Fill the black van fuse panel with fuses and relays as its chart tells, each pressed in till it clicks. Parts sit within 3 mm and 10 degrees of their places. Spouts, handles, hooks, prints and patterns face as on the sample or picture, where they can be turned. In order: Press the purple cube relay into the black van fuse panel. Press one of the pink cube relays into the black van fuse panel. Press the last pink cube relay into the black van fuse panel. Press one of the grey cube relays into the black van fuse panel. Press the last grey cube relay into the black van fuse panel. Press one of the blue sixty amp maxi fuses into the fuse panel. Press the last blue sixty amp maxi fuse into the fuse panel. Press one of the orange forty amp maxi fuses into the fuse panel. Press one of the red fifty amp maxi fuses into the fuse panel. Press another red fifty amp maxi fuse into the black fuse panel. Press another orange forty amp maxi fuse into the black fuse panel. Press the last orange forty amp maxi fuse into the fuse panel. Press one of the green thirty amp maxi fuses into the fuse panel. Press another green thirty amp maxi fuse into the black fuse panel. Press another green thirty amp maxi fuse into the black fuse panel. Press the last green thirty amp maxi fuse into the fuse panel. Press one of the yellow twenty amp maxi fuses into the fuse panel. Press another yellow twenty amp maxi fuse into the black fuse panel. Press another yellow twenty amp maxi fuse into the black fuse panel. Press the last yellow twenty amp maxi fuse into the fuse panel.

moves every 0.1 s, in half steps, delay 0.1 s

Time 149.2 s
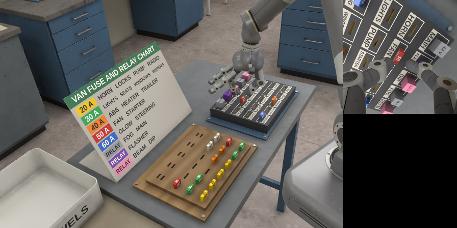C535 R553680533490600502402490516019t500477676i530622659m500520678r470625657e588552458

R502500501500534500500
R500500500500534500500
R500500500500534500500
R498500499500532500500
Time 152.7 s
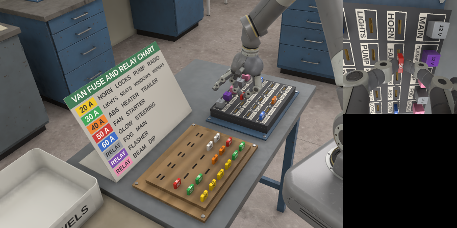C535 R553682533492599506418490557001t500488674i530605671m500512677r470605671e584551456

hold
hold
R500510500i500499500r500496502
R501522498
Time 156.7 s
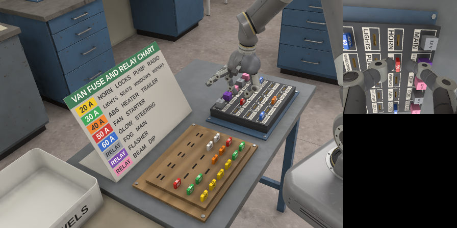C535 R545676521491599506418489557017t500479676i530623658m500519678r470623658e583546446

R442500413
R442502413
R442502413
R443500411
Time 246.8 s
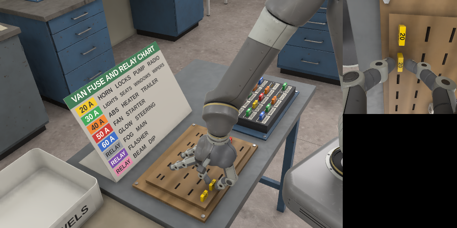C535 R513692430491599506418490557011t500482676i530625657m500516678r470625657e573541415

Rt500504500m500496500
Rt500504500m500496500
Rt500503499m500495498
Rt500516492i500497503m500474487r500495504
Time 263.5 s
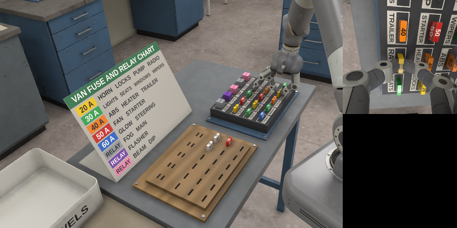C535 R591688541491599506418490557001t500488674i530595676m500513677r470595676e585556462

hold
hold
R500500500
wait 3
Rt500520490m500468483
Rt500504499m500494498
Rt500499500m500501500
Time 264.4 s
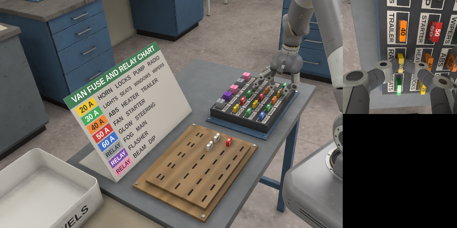C535 R591688541491599506418490557002t500487675i530595676m500513677r470595676e585556462

Rt500498500m500502500
Rt500497499m500502499
Rt500493500i500505498m500505500r500506498
Rt500484500i500517491m500514500r500515492
Rt500485501i500520489m500512501r500517491
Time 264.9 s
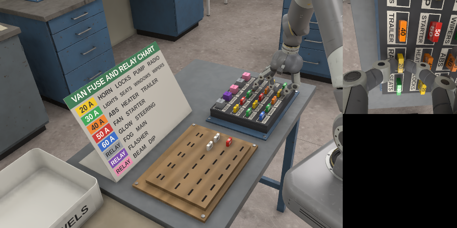C535 R591688541491599506418490557012t500482675i530597675m500518677r470598675e585556462

Rt500490501i500519488m500508501r500516490
Ri500515489r500515490
R500494500t500498501i500510492r500513490
R500478500t500498501i500507494
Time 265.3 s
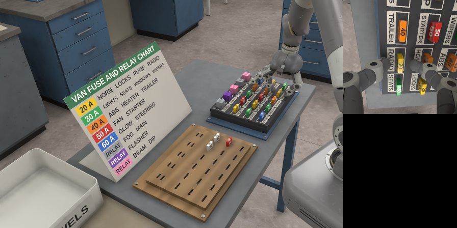C535 R591688541491599506418490557033t500471675i530619662m500528678r470618663e585556462

R494460506501500503500
R480448525r500504497
R465452549501500503500i500501499
R447476570r500503497
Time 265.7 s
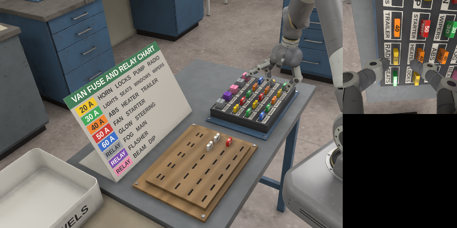C535 R588679545490599507419488557035t500470676i530624657m500528678r470623659e584555460

R436494583501500503500
R431500590
R436502589503500503500
R438508584505500504500
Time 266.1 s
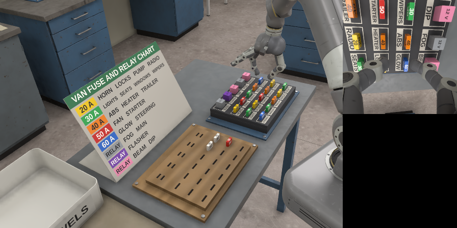C535 R574677564489599507419487557035t500470676i530624657m500528678r470625657e579566472

R446518572
R466536547503500503500
R483546524e490534522
R495538509503500503500e494518511
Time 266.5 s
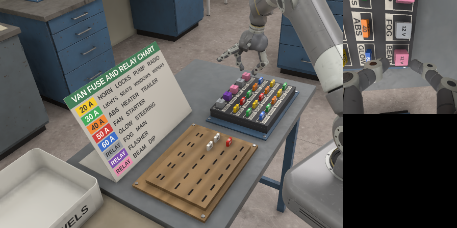C535 R564683577487599508419485557035t500470676i530624657m500528678r470625657e576577481

R499522502
R503510499
R503504499502500501500
R500500500
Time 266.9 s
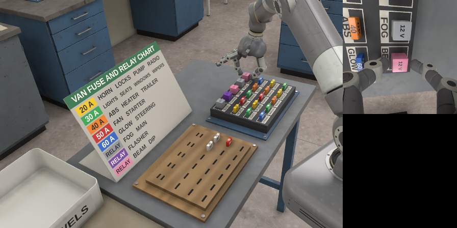C535 R564687578486599509419483556035t500470676i530624657m500528678r470625657e576578481

hold
hold
Rt500503500m500497500
Rt500512500m500489500
Rt500507498i500499501m500490497r500498502
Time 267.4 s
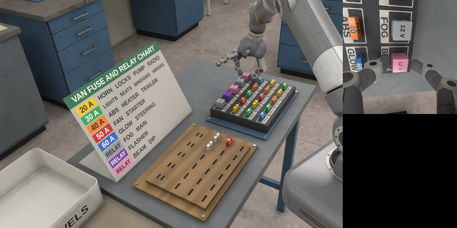C535 R564687578486599510419483556033t500471676i530624657m500527678r470625657e576578481

Rt500502500i500501500m500498500r500500501
Rt500509497i500499501m500487496r500498501
Rt500523491i500494505m500467485r500496504
Rt500535483i500492507m500451471r500493506
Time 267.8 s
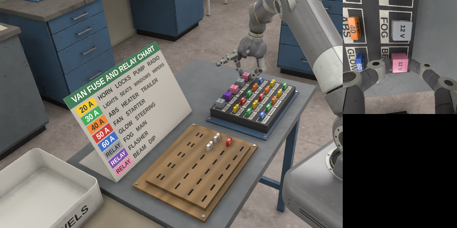C535 R564687578486599510419483556023t500476676i530624658m500522678r470622659e576578481

Rt500536481i500492507m500449467r500492506
Rt500536481i500494504m500449467r500492506
R500496500i500494504r500492506
R500494500t500535482i500495504r500492505
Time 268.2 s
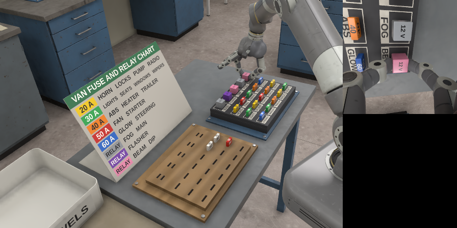C535 R564687578486599509419483556020t500478675i530612667m500521677r470613666e576578481

Ri500492505r500493505
hold
Ri500496502r500495503
Ri500497502r500501500
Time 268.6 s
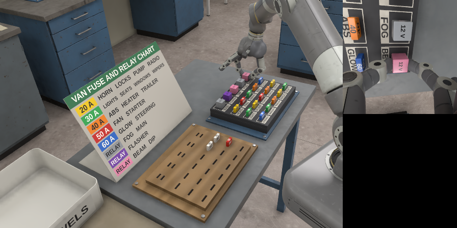C535 R564687578486599509419483556020t500477675i530604672m500521677r470607671e576578481

R500500500i500496502
Rr500500499
Ri500498501r500497501
Ri500498501r500496502
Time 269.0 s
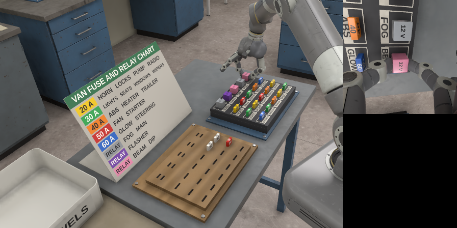C535 R564687578486599510419483556020t500478675i530600674m500521677r470603672e576578481

Rt500533483i500498501m500451470r500494503
Rt500517494i500499500m500474489r500498501
Rt500499500i500501500m500499500r500502499
Rt500498500m500501500
Rt500497500m500502500
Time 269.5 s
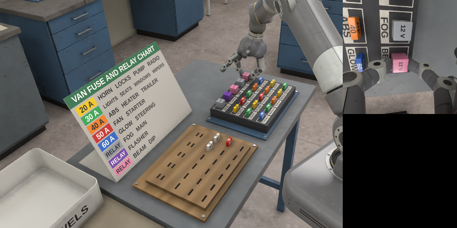C535 R564687578486599510419483556024t500475676i530601674m500522678r470603673e576578481

Rt500497500m500503500
R501500498t500494500i500507495m500507500r500507495
Rt500493500i500514490r500514491
Rt500495500i500514491r500516489
Rt500498500i500515489r500513490
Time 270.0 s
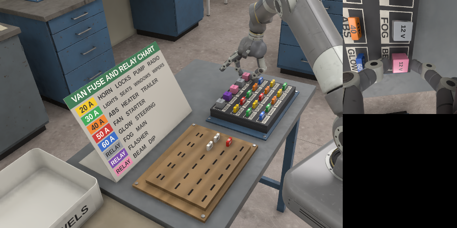C535 R564687578486599510419483556036t500469676i530609669m500529678r470613666e576578481

Ri500512491r500507494
R500490500i500506494r500505496
R499476502i500505496
R500452500i500504496r500505496
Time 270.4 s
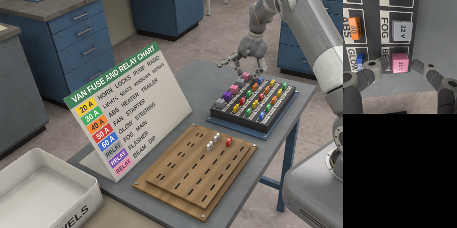C535 R564686578486599510419483556038t500468676i530621660m500530678r470621660e576577481

R502432501
R511416500
R522408497i500504496
R535410498i500505496r500502498
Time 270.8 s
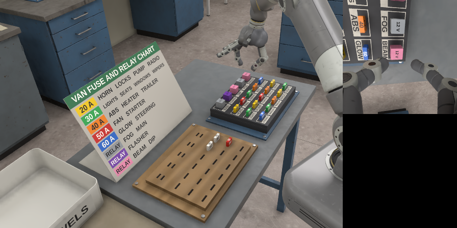C535 R565670578486598510419483556038t500468676i530620661m500530678r470623659e578571476

R546422497
R545438499
R539450499i500501499
R529464498r500503497
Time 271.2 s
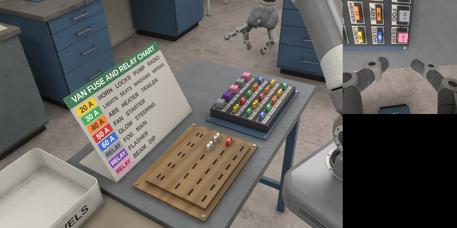C535 R575653577486598510419483556038t500468676i530625657m500530678r470623659e583566473

R520478499
R511488500
hold
hold
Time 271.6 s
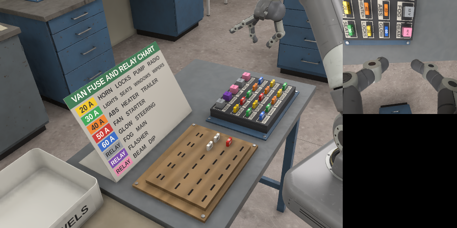C535 R578649577486599510419483556038t500468676i530625657m500530678r470622659e585565473

hold
hold
hold
hold
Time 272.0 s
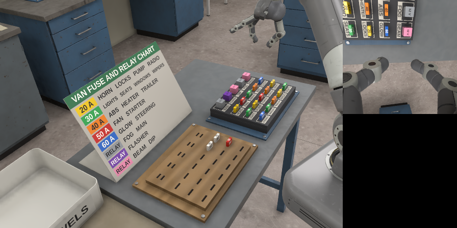C535 R578649577486599510419483556038t500468676i530625657m500530678r470622659e585565473

hold
hold
hold
hold
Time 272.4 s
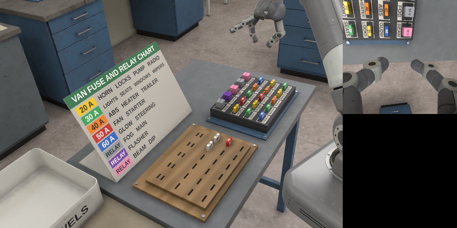C535 R578649577486599510419483556038t500468676i530625657m500530678r470622659e585565473

done
